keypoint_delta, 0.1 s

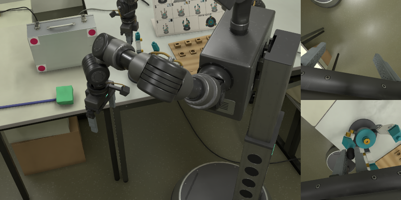R -138 1233 1611, 0 100 0, 27 0 96, 17. L -187 1011 921, 0 100 0, -42 0 -91, 110. Base. Camera 1494, -2 71 70, 100 3 0

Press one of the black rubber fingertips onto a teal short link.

R501510499504500517494500484 L500500500 B500500500
